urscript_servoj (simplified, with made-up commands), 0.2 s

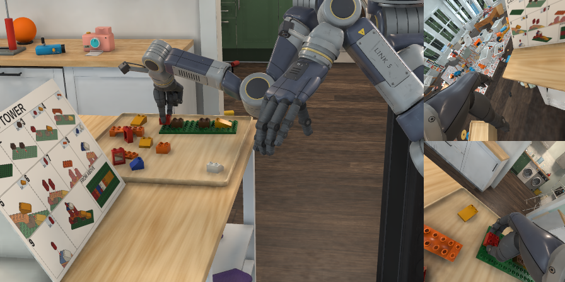R joints -24 49 61 78 -77 -90 69, 474 -402 44, 1 0 -100, -34 -94 0, 25, tips 15 26 124, 24 66 126, 6 67 125, -10 43 56, -22 41 51. L joints 77 60 -51 131 50 -116 44, 369 345 231, 0 0 -100, -91 -42 -1, 96, tips 15 12 123, 21 -106 124, 4 -106 125, -13 -107 122, -28 -104 102. Torso joints 558. Base. Camera 714 1312 617, -20 -91 -36, -97 23 -4
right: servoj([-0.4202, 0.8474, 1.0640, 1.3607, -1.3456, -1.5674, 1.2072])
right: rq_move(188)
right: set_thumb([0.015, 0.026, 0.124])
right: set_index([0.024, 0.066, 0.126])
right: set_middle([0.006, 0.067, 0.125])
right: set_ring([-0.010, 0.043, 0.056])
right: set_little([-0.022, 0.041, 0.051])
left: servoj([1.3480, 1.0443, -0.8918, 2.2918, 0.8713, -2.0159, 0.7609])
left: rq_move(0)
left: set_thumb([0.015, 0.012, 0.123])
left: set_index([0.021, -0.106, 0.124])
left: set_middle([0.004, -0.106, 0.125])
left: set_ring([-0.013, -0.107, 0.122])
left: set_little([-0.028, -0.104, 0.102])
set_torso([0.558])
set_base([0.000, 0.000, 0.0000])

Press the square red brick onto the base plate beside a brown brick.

right: servoj([-0.4294, 0.8310, 1.0689, 1.3640, -1.3464, -1.5629, 1.2479])
right: rq_move(227)
right: set_thumb([0.020, 0.064, 0.108])
right: set_index([0.021, 0.045, 0.118])
right: set_middle([0.005, 0.050, 0.118])
right: set_little([-0.021, 0.041, 0.052])
